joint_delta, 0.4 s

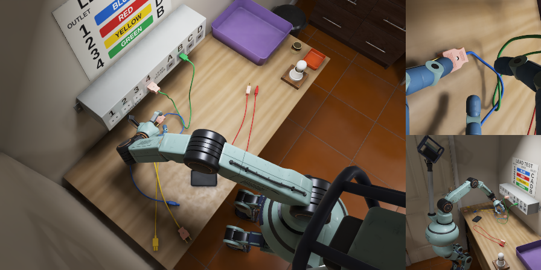R joints -2 54 74 118 -67 13, 574 -184 849, -3 -81 -58, -88 -26 40, 51, tips 0 -33 147, 29 17 147, -29 17 147. Torso joints 242. Base. Camera 267 280 1978, 9 -38 -92, -94 -33 4

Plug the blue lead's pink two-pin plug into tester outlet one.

R505507480524485497499i500500500m500500500 B500500500
